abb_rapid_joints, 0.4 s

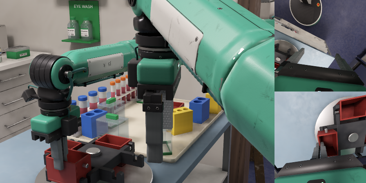R joints 84 -3 -85 64 -98 93 84, 633 127 966, -1 -1 -100, -29 -96 1, 4. L joints 106 74 -80 133 -69 105 -118, 379 328 1133, 0 0 -100, 0 100 0, 110. Torso joints 639. Base. Camera 306 843 1354, 20 -94 -28, -98 -20 -2
T_ROB_R: MoveAbsJ [84.4,-3.5,-84.5,63.9,-97.6,93.1,83.9], vmax, fine, tool0;
T_ROB_R: g_MoveTo 3.5;
T_ROB_L: MoveAbsJ [106.5,74.4,-80.2,133.0,-68.8,105.4,-118.1], vmax, fine, tool0;
T_ROB_L: g_MoveTo 110.0;
Set_torso [639.1];
Set_base [0.0,0.0,0.0];

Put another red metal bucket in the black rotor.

T_ROB_R: MoveAbsJ [82.6,-3.6,-85.8,63.4,-98.8,91.3,83.6], vmax, fine, tool0;
T_ROB_R: g_MoveTo 0.0;
